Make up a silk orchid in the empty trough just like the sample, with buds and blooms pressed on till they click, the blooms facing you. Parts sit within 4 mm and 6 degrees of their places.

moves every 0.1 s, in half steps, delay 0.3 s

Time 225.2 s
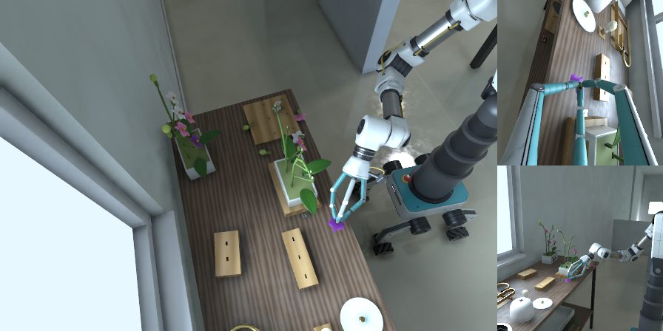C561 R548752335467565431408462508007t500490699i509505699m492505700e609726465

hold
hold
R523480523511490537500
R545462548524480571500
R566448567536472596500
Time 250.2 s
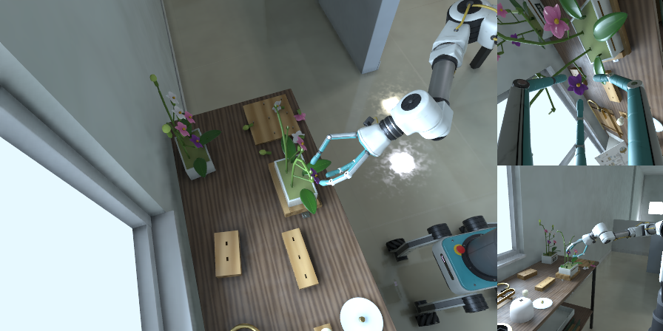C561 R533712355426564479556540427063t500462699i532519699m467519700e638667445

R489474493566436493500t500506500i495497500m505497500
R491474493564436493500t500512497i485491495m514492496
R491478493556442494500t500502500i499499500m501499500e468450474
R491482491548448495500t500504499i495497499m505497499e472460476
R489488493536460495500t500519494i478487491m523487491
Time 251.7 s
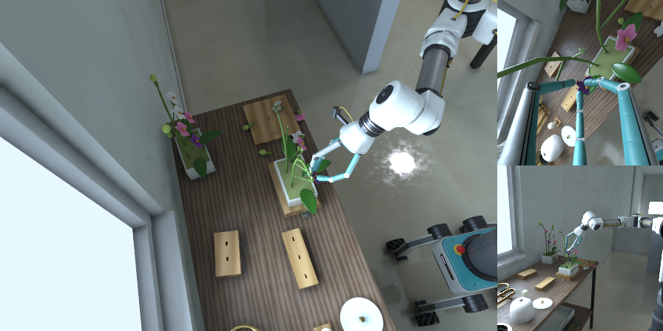C561 R528707353445583486580556522021t500482699i514508699m485508699e625652435

hold
hold
hold
hold
R502502498502500500500
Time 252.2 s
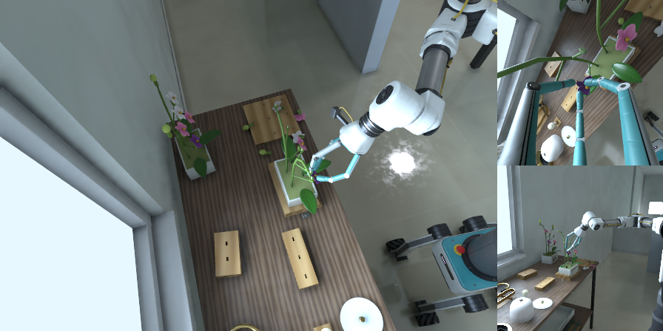C561 R528707353445583486579556522021t500482699i515509699m485508699e625652435

R502506498
R502508498
R502506498
hold
R504502497
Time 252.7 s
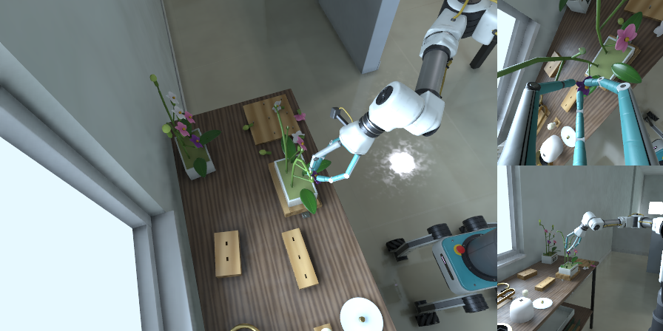C561 R527708354445583487580556523021t500482699i515509699m485508699e625652434

R504502499
R504504499
R504504499502502500500
R504506497t500501500i501500501
R502506498m500501501
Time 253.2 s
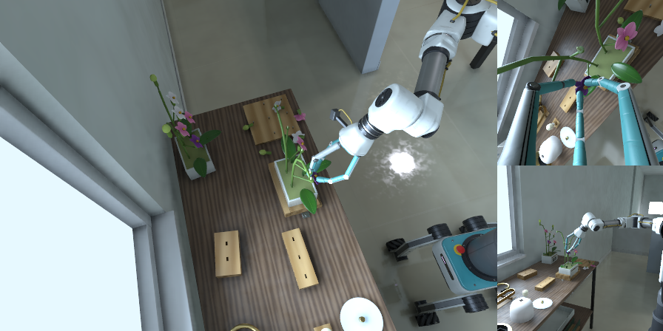C561 R528709353445583487580556523022t500482700i515509699m485508699e625653434

R502508500
R502508500t500503499
R504510499m499501500
R504512499502500502500t500504499
Rt500505499
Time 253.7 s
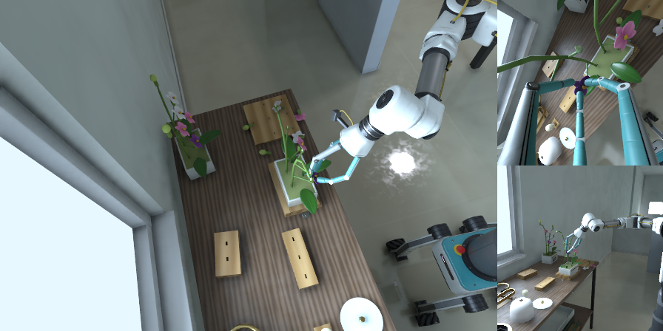C561 R528710353445583488580556522023t500481700i515509700m485509700e624653434

R502514500
R502514500t500506499
R504516499t500505499i499499500m500499500
R504518501500502498500t500508498i492496498m507495498
Rt500509497i491495497m509494497
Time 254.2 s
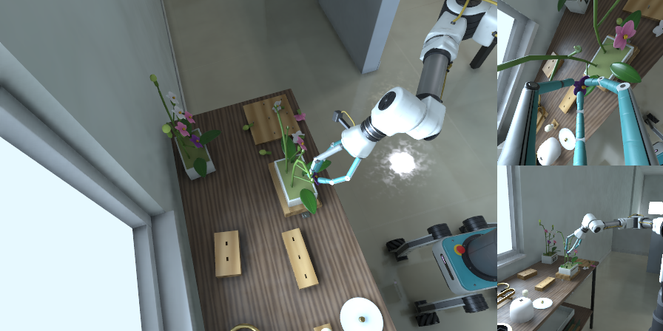C561 R528710353444582488579557523024t500480700i515509699m485509699e625653434

R502518502t500510497
R502520502501502496500t500511497i493496498m507496498
R504520501501502492500
R504522501t500512497i496498499m503498499
Rt500513496i496498499m503498499
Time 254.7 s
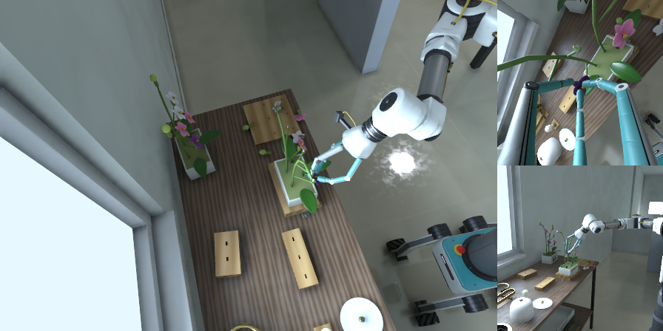C561 R529711353443582488579558522015t500479700i509505697m491506697e625654434

Rt500510497i499500500m500500501
R502522502t500508498i501501501m498501501
Rt500509498i500500501m499500501
Rt500512497i498499500m502499500
Rt500513497i496498499m504498499
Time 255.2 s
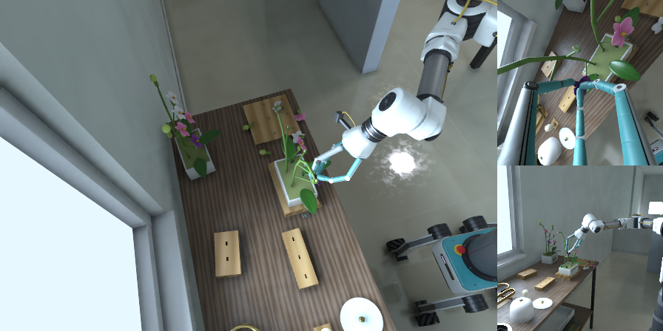C561 R529711353445583488580556522009t500480699i505503695m495503695e625654434

hold
hold
R502522502503502493500
R504524501503502490500
hold
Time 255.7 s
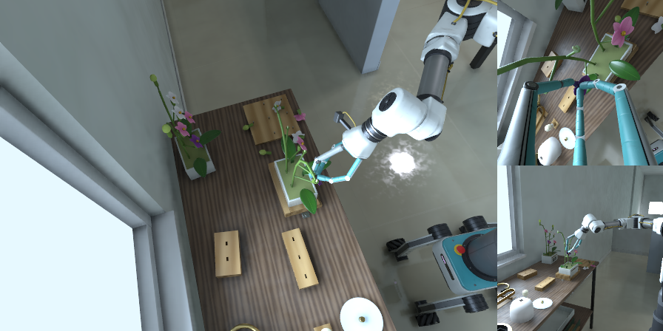C561 R529711353445583488580556522009t500480699i505503695m495503695e625654434

R507524503503500490500
hold
R504524501
hold
hold
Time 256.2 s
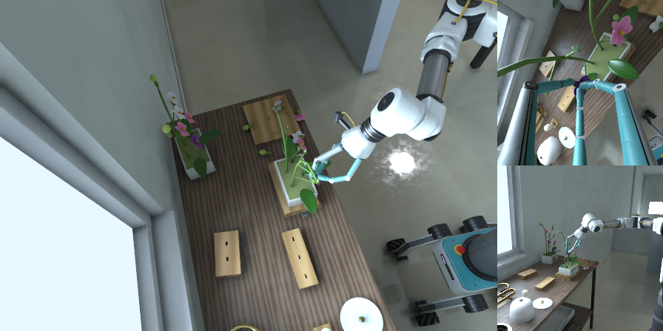C561 R530711353447584489581554521009t500479699i505502695m495503695e624653433

R504526501
R504526501501500492500
R506528501
R507528503503502490500
hold
